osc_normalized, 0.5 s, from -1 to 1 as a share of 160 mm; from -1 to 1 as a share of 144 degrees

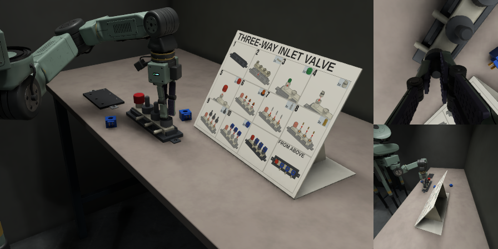R 605 -80 930, 0 0 -100, 84 54 0, 12. Base. Camera 84 -993 1391, 49 76 -44, 83 -55 -2

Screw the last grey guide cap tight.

[0.000, 0.000, 0.000, 0.000, 0.000, -0.001, 0.56, 0.000, 0.000, 0.000]
